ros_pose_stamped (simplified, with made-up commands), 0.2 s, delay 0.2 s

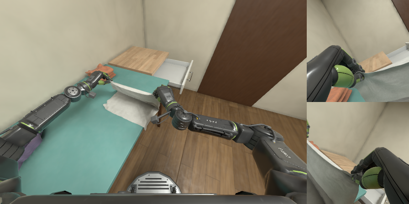R 511 -11 968, 67 34 -66, 65 16 74, 0, tips 16 43 124, 23 52 126, 3 49 126, -12 47 122, -28 90 109. L 649 283 964, 64 -39 -66, -64 21 -74, 0, tips 14 -40 125, 22 -49 125, 4 -48 126, -12 -47 122, -28 -49 110. Base. Head 0 48. Camera 102 1 1361, 67 0 -74, 0 -100 0
right_pose: {position: {x: 0.5111, y: -0.0115, z: 0.9679}, orientation: {x: 0.534, y: 0.738, z: 0.368, w: 0.187}}
right_gripper: {position: 0.0000}
right_thumb: {thumb_x: 0.0162, thumb_y: 0.0431, thumb_z: 0.1243}
right_index: {index_x: 0.0226, index_y: 0.0524, index_z: 0.1263}
right_middle: {middle_x: 0.0028, middle_y: 0.0486, middle_z: 0.1260}
right_ring: {ring_x: -0.0121, ring_y: 0.0472, ring_z: 0.1215}
right_little: {little_x: -0.0279, little_y: 0.0902, little_z: 0.1089}
left_pose: {position: {x: 0.6489, y: 0.2825, z: 0.9637}, orientation: {x: -0.505, y: 0.759, z: -0.372, w: 0.172}}
left_gripper: {position: 0.0000}
left_thumb: {thumb_x: 0.0144, thumb_y: -0.0400, thumb_z: 0.1250}
left_index: {index_x: 0.0219, index_y: -0.0493, index_z: 0.1254}
left_middle: {middle_x: 0.0041, middle_y: -0.0480, middle_z: 0.1259}
left_ring: {ring_x: -0.0123, ring_y: -0.0473, ring_z: 0.1219}
left_little: {little_x: -0.0278, little_y: -0.0493, little_z: 0.1096}
base: {forward: 0.0000, left: 0.0000, turn_left: 0.000}
head: {pan: 0.001, tilt: 0.837}

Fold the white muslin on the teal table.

right_pose: {position: {x: 0.4737, y: 0.0055, z: 0.9442}, orientation: {x: 0.534, y: 0.738, z: 0.368, w: 0.187}}
right_gripper: {position: 0.0006}
right_thumb: {thumb_x: 0.0168, thumb_y: 0.0604, thumb_z: 0.1171}
right_index: {index_x: 0.0201, index_y: 0.0396, index_z: 0.1212}
right_middle: {middle_x: 0.0045, middle_y: 0.0433, middle_z: 0.1226}
right_ring: {ring_x: -0.0121, ring_y: 0.0475, ring_z: 0.1215}
right_little: {little_x: -0.0276, little_y: 0.0899, little_z: 0.1090}
left_pose: {position: {x: 0.6126, y: 0.2985, z: 0.9391}, orientation: {x: -0.496, y: 0.766, z: -0.374, w: 0.166}}
left_gripper: {position: 0.0006}
left_thumb: {thumb_x: 0.0163, thumb_y: -0.0598, thumb_z: 0.1170}
left_index: {index_x: 0.0198, index_y: -0.0375, index_z: 0.1207}
left_middle: {middle_x: 0.0047, middle_y: -0.0419, middle_z: 0.1227}
left_ring: {ring_x: -0.0123, ring_y: -0.0472, ring_z: 0.1219}
left_little: {little_x: -0.0277, little_y: -0.0501, little_z: 0.1096}
base: {forward: 0.0000, left: 0.0002, turn_left: 0.000}
